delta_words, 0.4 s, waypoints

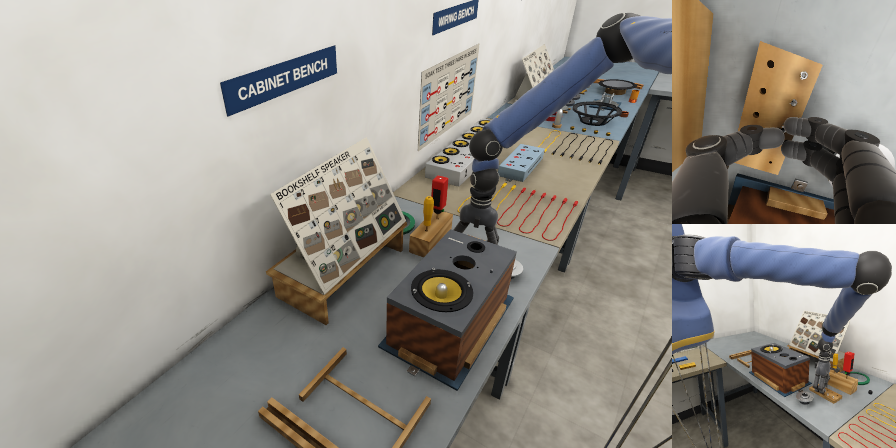R 392 860 1087, -1 100 0, 92 1 -39, 0, tips 0 -11 158, 15 9 159, -15 8 159. Base. Camera 890, -3 56 83, 100 6 0

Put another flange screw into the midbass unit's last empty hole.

R left 5 up 114 near 43t500502499i500499500m500500500 B500500500
